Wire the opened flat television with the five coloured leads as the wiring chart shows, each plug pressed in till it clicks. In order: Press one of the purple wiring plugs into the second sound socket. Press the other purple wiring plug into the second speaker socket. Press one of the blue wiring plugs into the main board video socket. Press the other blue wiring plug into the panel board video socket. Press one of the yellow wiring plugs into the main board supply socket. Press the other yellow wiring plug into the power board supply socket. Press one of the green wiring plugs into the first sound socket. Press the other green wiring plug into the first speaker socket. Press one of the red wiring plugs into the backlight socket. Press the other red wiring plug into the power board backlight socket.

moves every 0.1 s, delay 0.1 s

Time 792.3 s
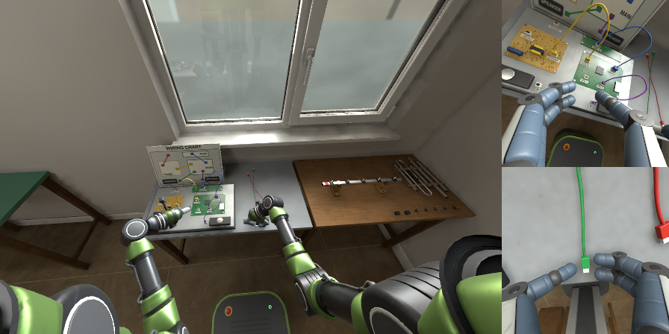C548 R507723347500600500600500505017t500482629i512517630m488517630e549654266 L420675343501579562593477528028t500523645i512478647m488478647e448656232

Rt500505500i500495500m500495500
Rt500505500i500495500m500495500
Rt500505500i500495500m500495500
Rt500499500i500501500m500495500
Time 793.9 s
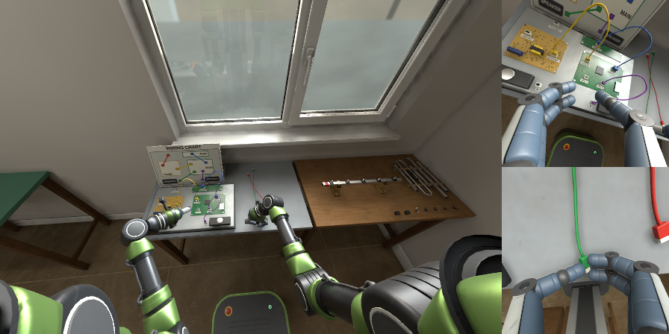C548 R507722347500600500600500505002t500492627i512511630m488510630e549654266 L420675343501579562593477528028t500523645i512478647m488478647e448656232

R502480500502497498500
R503477500504494496500
R506471501506490492500
R509465502508488490500
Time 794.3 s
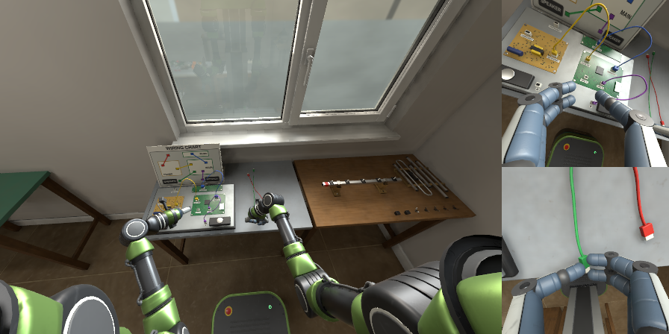C548 R508716348503600502600497508001t500491628i512510631m488510631e549655265 L420675343501579562593477528028t500523645i512478647m488478647e448656232

R514460506512488488500
R519457511515490487500
R523455517519493487500
R525454520521495487500
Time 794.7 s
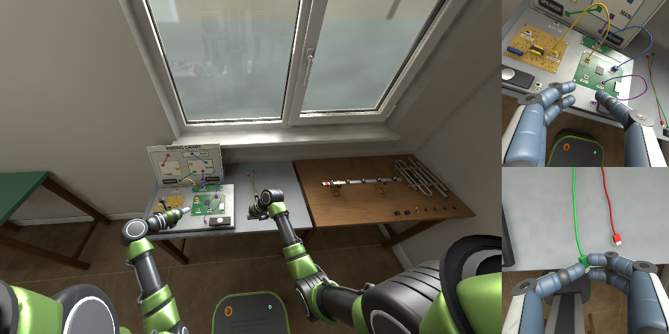C548 R514702351515597519596481519001t500491628i512510631m488510631e549655263 L420675343501579562593477528028t500523645i512478647m488478647e448656232

R526454521522495488500
R527454520522495488500
R526454519522494488500
R526455517521493487500
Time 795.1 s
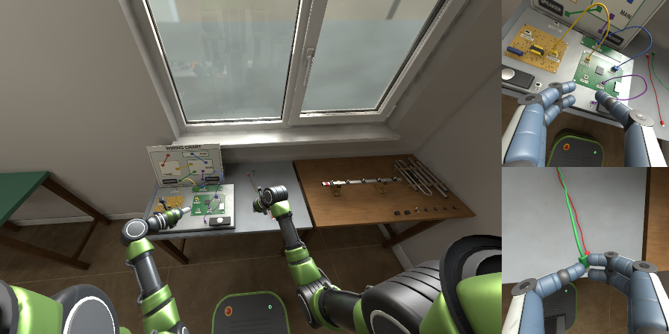C548 R522688358525587542592465518001t500491628i512510631m488510631e550656259 L420675343501579562593477528028t500523645i512478647m488478647e448656232

R525456514521491487500t500503499i500493495m500493495
R525456513520491486500
R524457511519490486500
R523459510518490485500
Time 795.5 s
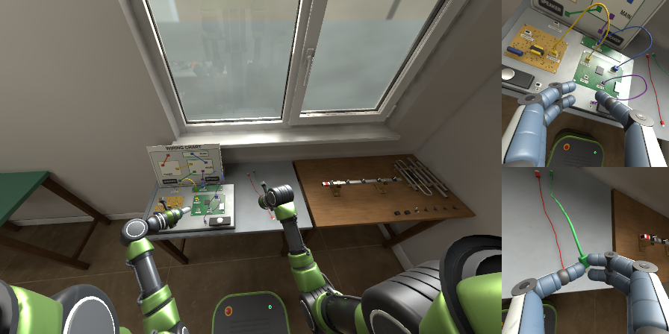C548 R529676363531574560585451517002t500491628i512510631m488510631e551656256 L420675343501579562593477528028t500523645i512478647m488478647e448656232

R522460509518489484500
R521462508517488484500
R520463506516488483500
R519464505515488483500
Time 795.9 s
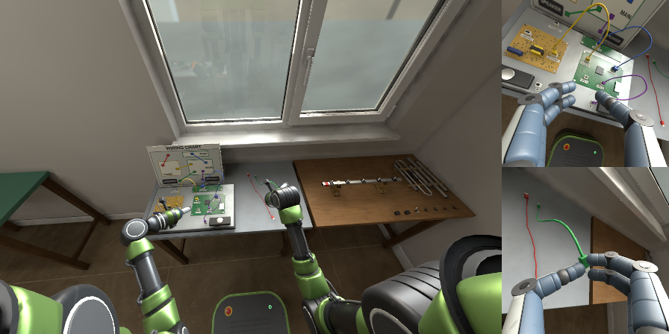C548 R535663367533556576574435516002t500491628i512510631m488510631e553656252 L420675343501579562593477528028t500523645i512478647m488478647e448656232

R517467504514488482500
R516469503513487482500
R515471503512487481500
R514472502512487481500
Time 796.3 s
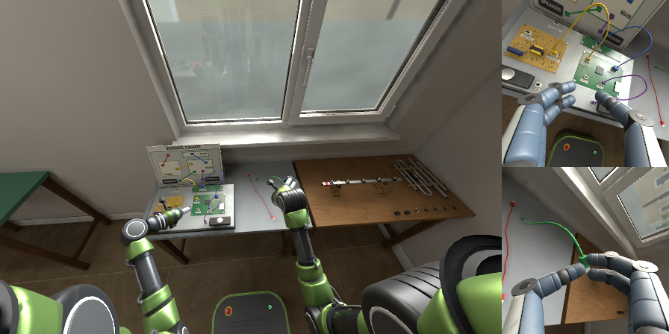C548 R541652369530536588556418514002t500491628i512510631m488510631e554656248 L420675343501579562593477528028t500523645i512478647m488478647e448656232

R513474501511487480500t500502500
R512476500510487480500
R511479499509487480500
R510481499509487480500
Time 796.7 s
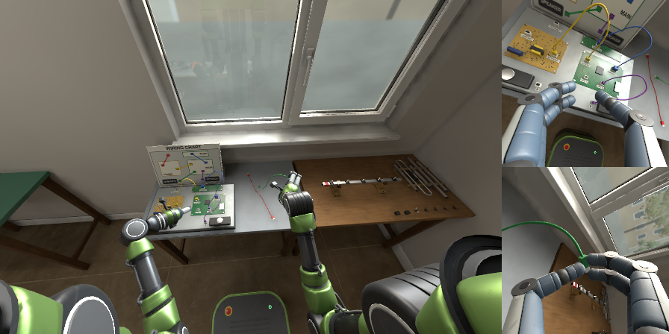C548 R545644370523520595535407511002t500490628i512510631m488510630e555656244 L420675343501579562593477528028t500523645i512478647m488478647e448656233

R509483499508487479500
R508485498507487479500 L502499499
R507488497506488478500 L512496501501501500500
R507490497506488479500 L524493504
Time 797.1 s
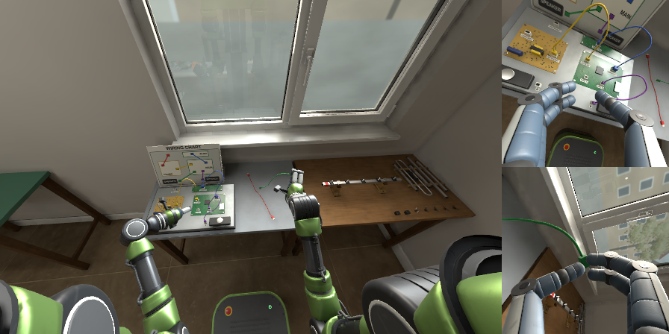C548 R547639370512508599512401507002t500490629i512510631m488510630e555656240 L421675343501579562593477528028t500523645i512478647m488478647e448656232

R507493496505488478500 L541489507502502499500
R507494496505488479500 L555487510503503498500
R506496496504489480500 L564486512504504498500
R505498496503491483500 L568488513504505498500
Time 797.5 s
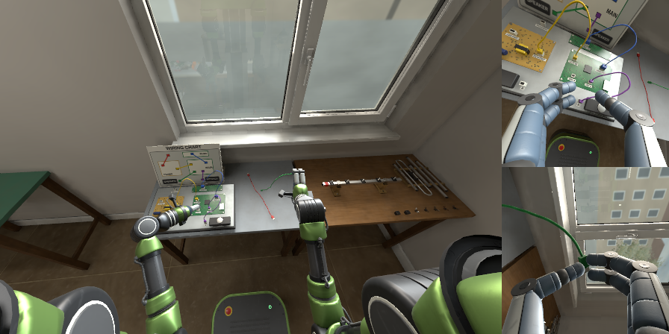C548 R549637369500502600489401502002t500490629i512510631m488510630e555656236 L435672346503577564594475525028t500523645i512478647m488478647e448656229

R504499497503493486500 L569492514504505498500
R502498499502495490500 L570495515503505498500
R499493505 L571498515503505498500
R495488514501498497500 L571499515503505499500
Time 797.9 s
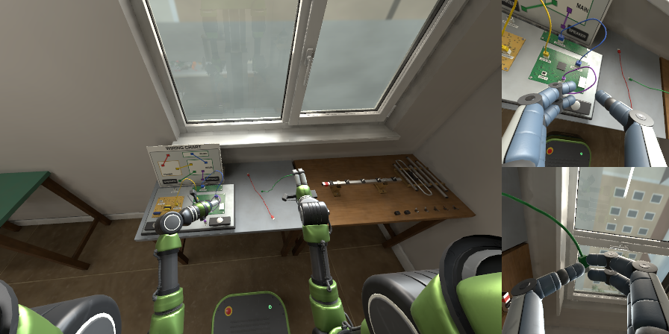C548 R549636369494500600477403498002t500490629i512510631m488510630e555655235 L454670350507575565594474521028t500523645i512478647m488478647e446656228

R491483523 L572500514503505499500
R488482528 L572501513503505499500
R488482530 L572501512504505498500
R488483529 L572500511505505497500
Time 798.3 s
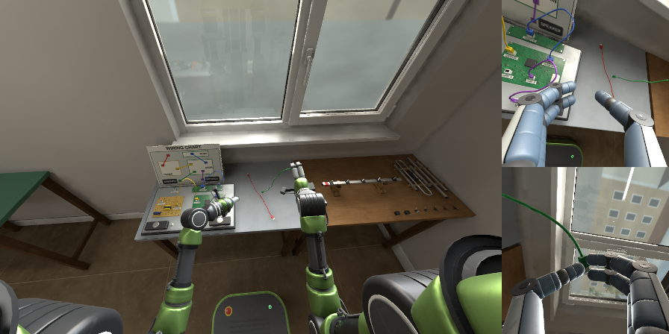C548 R546631377493499600475403497002t500490629i512510631m488510630e554656246 L479670356511573567595472515028t500523645i512478647m488478647e443656233

R489484526 L571500511506504496500
R490485523i500493494m500493494 L571501511507504495500
R492485519 L570505511507504494500
R493485515 L569512511507505494500
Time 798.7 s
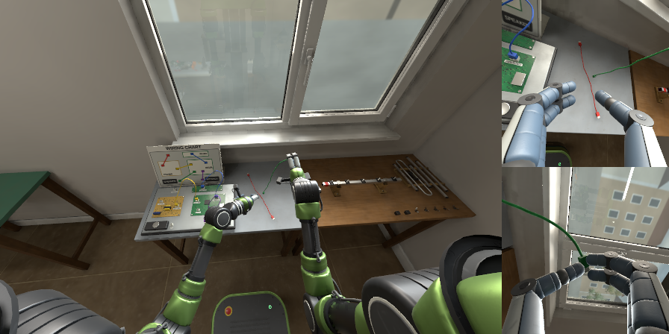C548 R543627385493499600475403497002t500490629i512510630m488509630e553656256 L501670359517568571594468509028t500523645i512478647m488478647e444656239

R495484510 L564524511506506494500
R497483506 L559536509505506495500
R498480503 L550547507504506496500
R499478500 L542555505
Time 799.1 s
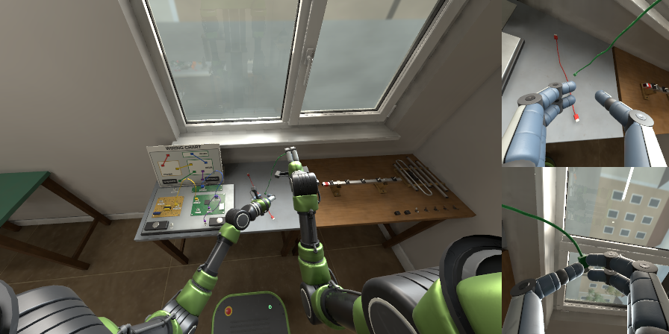C548 R542622387493499600475403498003t500489629i512510630m488509630e552655261 L518678363524563574593463502028t500523645i512478647m488478647e447656245

R499476499 L530558504501502500500
R499475499 L519558504500500501500
R500474499 L510550504500499502500
R500476499 L504541502499498502500
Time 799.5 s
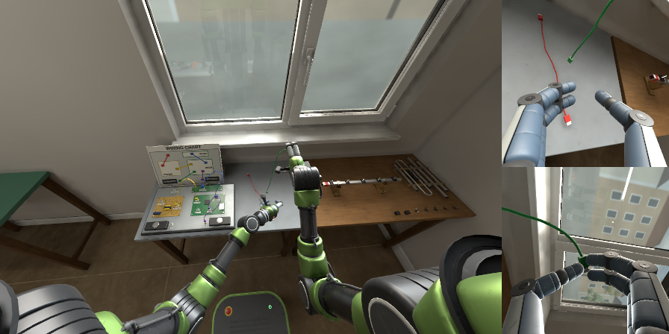C548 R542615388492499600475403497003t500489629i512509630m488509630e551655266 L528695364526562574593462499028t500523645i512478647m488478647e451656250

R500482499 L501526501500498502500
hold
R499495498
L499501499
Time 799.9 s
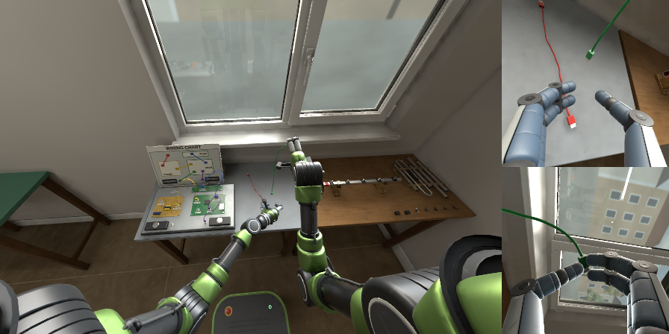C548 R542610388492499600475403498003t500489629i512509630m488509630e550654270 L529704365523562575593464501028t500523645i512478647m488478647e453655253

hold
hold
hold
hold
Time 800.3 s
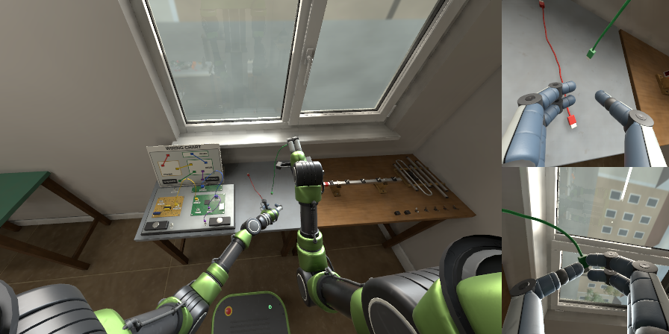C548 R542610387492499600475403497003t500489629i512509630m488509630e550654270 L528704365523563575593464501028t500523645i512478647m488478647e453655253

R499499499
hold
hold
hold
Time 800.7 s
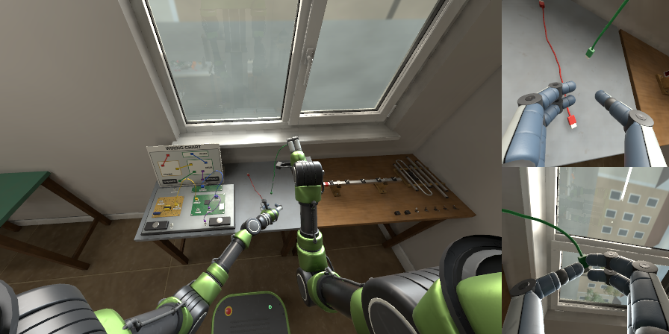C548 R542610388492499600475403497003t500489629i512509630m488509630e550654270 L528704365523563575593464501028t500523645i512478647m488478647e453655253

hold
hold
hold
hold
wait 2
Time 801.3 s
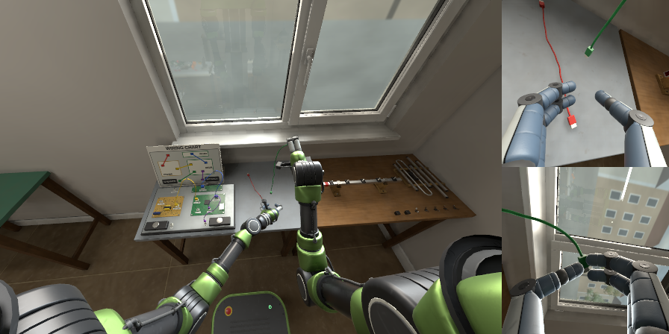C548 R542610388492499600475403497003t500489629i512509630m488509630e550654270 L528704365523563575593464501028t500523645i512478647m488478647e453655253

L503495506496502500500
L506492514492504501500
L506491523486504503500
L503494529482503506500
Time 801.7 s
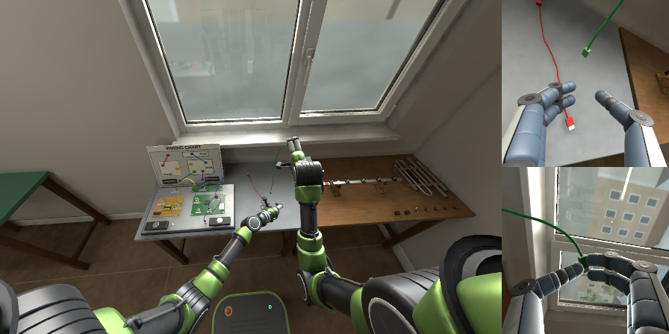C548 R542610388492499600475403497003t500489629i512509630m488509630e550654270 L530703368525567570594465501028t500523645i512478647m488478647e455654257

L497495533479501509500
R499499499 L494496534478500511500
L494495535477499511500
L496494533478499511500
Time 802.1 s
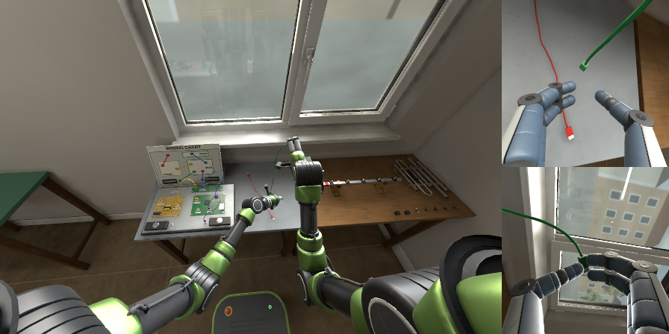C548 R542610387492499600475403497003t500489629i512509630m488509630e550654270 L529702378518583552597475506028t500523645i512478647m488478647e461649272

L497496527480499510500
L498500519482500509500
L499502512486500507500
L500502507489500505500
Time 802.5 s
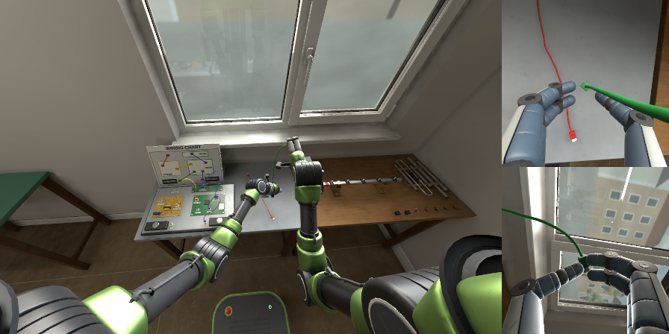C548 R541610387492499600475403497003t500489629i512509630m488509630e550654270 L528702385510593536598485511028t500523645i512478647m488478647e466641284

R499499498 L500501503
hold
hold
hold
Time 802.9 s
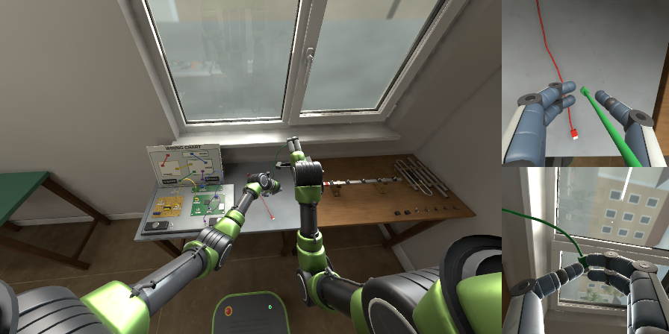C548 R541610387492499600475403497003t500489629i512509630m488509630e550654270 L529703386507595529599490512028t500523645i512478647m488478647e469636291

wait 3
Rt500505498i500494495m500493495 L499499499
hold
hold
L498499498500501500500t500499500m500501500
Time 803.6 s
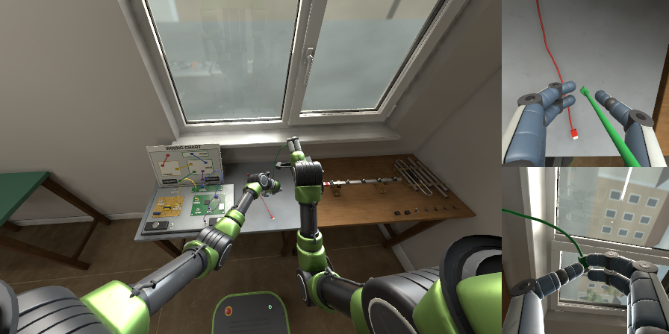C548 R541610387492499600475403497003t500489629i512510630m488509630e550654270 L528703386507595529599490512028t500523645i512478647m488478647e469636291

L498499498500504500500t500495500i500505500m500505500
L498499498500507500500
L498499499500509500500t500497499i500502499m500502499
L498499499500510500500t500490496i500508497m500508497
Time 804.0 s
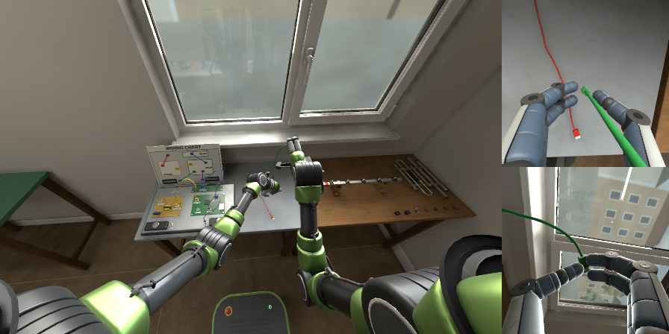C548 R541610387492499600475403497003t500489629i512510630m488509630e550654270 L528703386508595529599490507020t500519645i512482647m488482647e469636292

L498499499500510500500t500496499i500503499m500503499
L498499499500509501500t500493498i500506499m500506499
L498499499500507500500t500491497i500507498m500507498
Lt500505502i500497502m500496502
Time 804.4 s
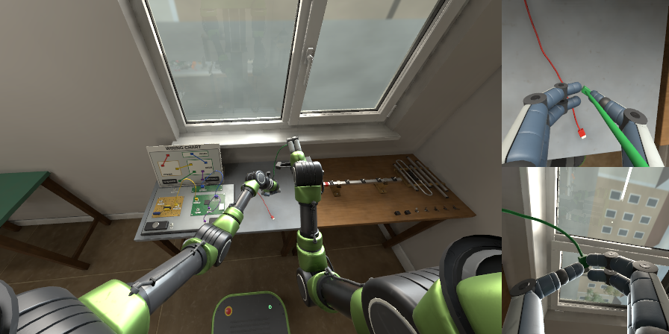C548 R541610387492499600475403497003t500489629i512510630m488509630e550654270 L528703386510596528599490496005t500510643i512488645m488489644e469634294

Lt500509503i500495502m500494502
Lt500510503i500495502
Lt500504501i500498501
hold
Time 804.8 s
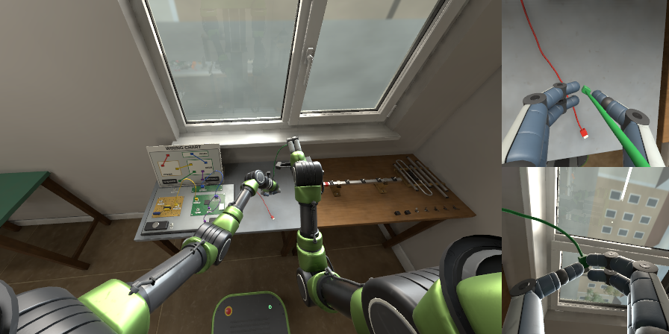C548 R541610387492499600475403497003t500489629i512510630m488509630e550654270 L528703386511596527599490495019t500519646i512483647m488484646e469634294

Lt500499500
hold
hold
hold
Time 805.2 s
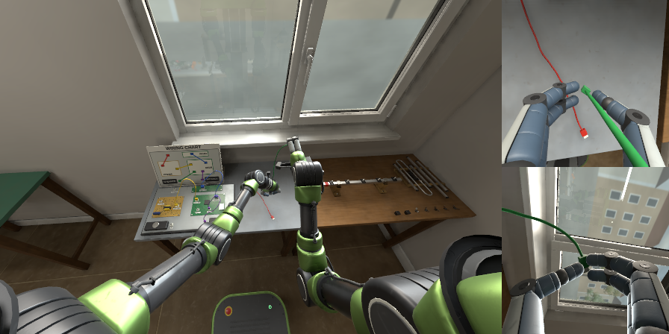C548 R541610387492499600475403497003t500489629i512510630m488509630e550654270 L528703386511596527599490495018t500518645i512483647m488483646e469634294

hold
hold
hold
hold
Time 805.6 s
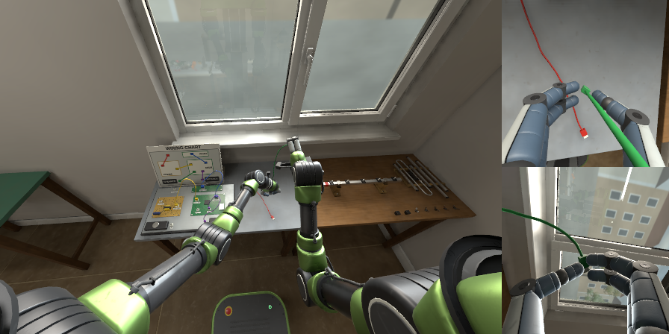C548 R541610387492499600475403497003t500489629i512510630m488509630e550654270 L528703386511596527599490495018t500518645i512483647m488483646e469634294

hold
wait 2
L500498499500497501500t500495500i500506499m500504500
L500498499500495501500
Lt500495500i500506500m500504500
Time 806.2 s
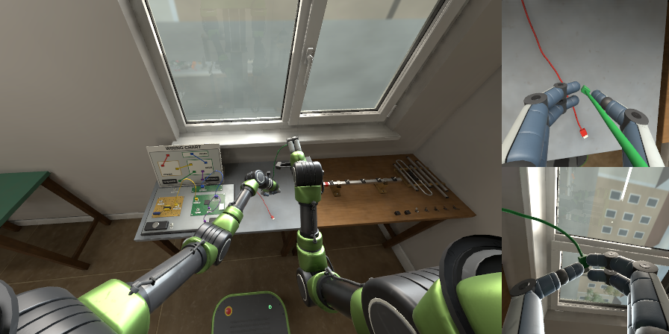C548 R541610387492499600475403497003t500489629i512510630m488509630e550654270 L528703386510596527599491497012t500515646i512487646m488486646e469634294

L500499499t500495500i500505500m500504500
Lt500495500i500505500m500504500
Lt500500499i500501500m500504500
Lt500501499i500500499m500504500
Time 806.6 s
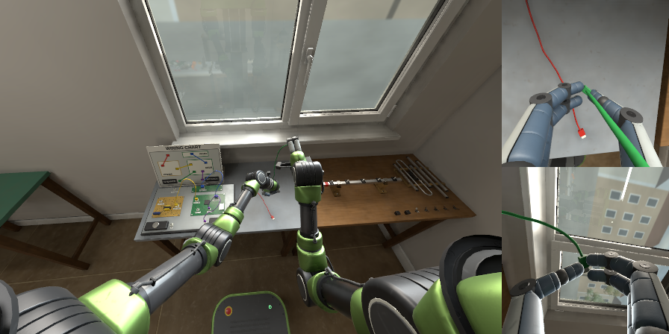C548 R541610387492499600475403497003t500489629i512510630m488509630e550654270 L528703386509596528600491499005t500512646i512489647m488490646e469635294

Lm500504500
Lm500505500
Lt500493498i500506498m500504498
Lt500482492i500515494m500512494
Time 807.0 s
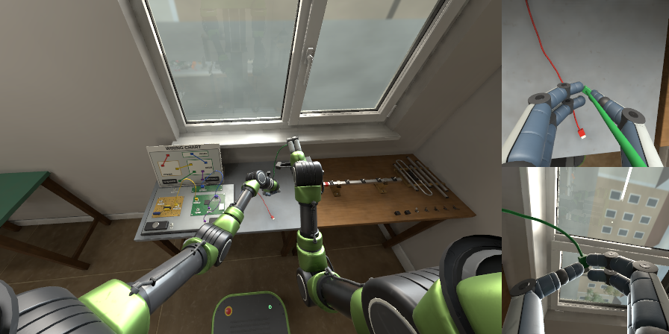C548 R541610387492499600475403497003t500489629i512510630m488509630e550654270 L528703386509596528600491499004t500513645i512489646m488494646e469635294

Lt500473484i500523489m500518489
Lt500474483i500526486m500517489
Lt500476485i500528485m500514491
Lt500478487i500529485m500513493
